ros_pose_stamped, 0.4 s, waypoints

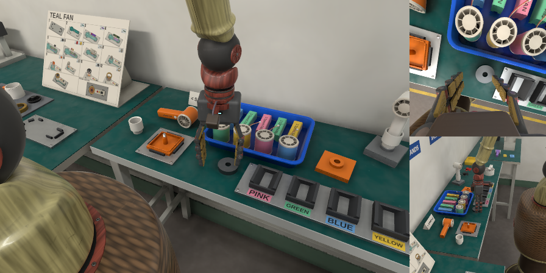R 447 -74 44, 0 0 -100, 30 -95 0, 76. Camera -23 -287 515, 69 37 -62, 44 -89 -4
pose: {position: {x: 0.4468, y: -0.0745, z: 0.0439}, orientation: {x: -0.989, y: -0.150, z: 0.001, w: 0.001}}
gripper: {position: 0.0758}

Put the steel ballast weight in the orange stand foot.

pose: {position: {x: 0.4601, y: -0.0932, z: 0.0361}, orientation: {x: -0.921, y: -0.389, z: -0.001, w: 0.000}}
